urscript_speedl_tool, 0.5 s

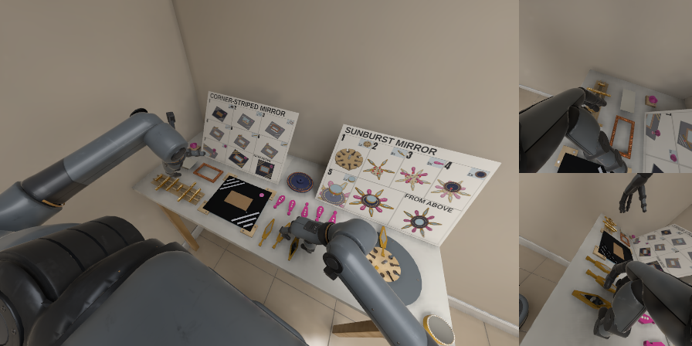R 120 591 230, -5 100 5, -76 -7 64, 20, tips 17 21 108, 26 72 109, 6 44 75, -13 41 66. L -255 448 469, 32 71 63, 89 -45 6, 96, tips 17 13 122, 29 -106 123, 6 -107 125, -18 -107 121. Base. Camera 612, 0 74 67, 100 0 0

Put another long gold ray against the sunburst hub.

speedl(in_tool([0.002, 0.001, 0.017, 0.00, 0.00, 0.00]), a=5) # right
rq_move(202) # right
set_thumb([0.000, 0.000, 0.000]) # right
set_index([0.000, 0.000, 0.000]) # right
set_middle([0.000, 0.000, 0.000]) # right
set_ring([0.000, 0.000, 0.000]) # right
speedl(in_tool([0.000, 0.000, 0.000, 0.00, 0.00, 0.00]), a=5) # left
rq_move(0) # left
set_thumb([0.000, 0.000, 0.000]) # left
set_index([0.000, 0.000, 0.000]) # left
set_middle([0.000, 0.000, 0.000]) # left
set_ring([0.000, 0.000, 0.000]) # left
set_base([0.000, 0.000, 0.000])
